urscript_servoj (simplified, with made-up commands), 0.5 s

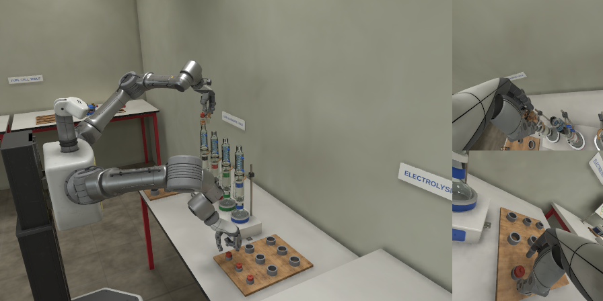R joints 97 74 -119 116 -131 59 -67, 555 -361 64, 0 0 -100, 85 -53 0, 32, tips 13 18 134, 17 84 136, 7 47 80, -11 43 71. L joints 124 43 -87 84 91 -100 97, 688 83 518, -1 0 -100, -81 -58 1, 22, tips 15 -30 134, 25 -69 135, 6 -69 135, -11 -46 60. Torso joints 572. Base. Camera 12 -1412 924, 43 83 -35, 89 -46 -2
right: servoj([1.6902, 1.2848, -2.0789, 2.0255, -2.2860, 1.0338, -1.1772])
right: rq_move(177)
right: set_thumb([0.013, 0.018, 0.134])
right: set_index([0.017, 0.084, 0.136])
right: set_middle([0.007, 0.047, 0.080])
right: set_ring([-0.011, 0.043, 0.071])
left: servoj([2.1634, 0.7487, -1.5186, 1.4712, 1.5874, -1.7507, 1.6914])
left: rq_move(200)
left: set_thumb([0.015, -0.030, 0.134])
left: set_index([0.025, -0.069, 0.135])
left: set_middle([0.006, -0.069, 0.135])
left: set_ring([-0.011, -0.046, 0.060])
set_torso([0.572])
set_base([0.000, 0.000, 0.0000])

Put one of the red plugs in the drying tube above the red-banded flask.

right: servoj([1.6905, 1.2855, -2.0789, 2.0265, -2.2859, 1.0334, -1.1770])
right: rq_move(176)
left: servoj([2.1381, 0.6872, -1.5393, 1.4382, 1.5604, -1.7107, 1.7223])
left: rq_move(237)
left: set_thumb([0.015, -0.048, 0.129])
left: set_index([0.024, -0.061, 0.132])
left: set_middle([0.007, -0.061, 0.132])
set_base([0.000, 0.000, -0.0001])
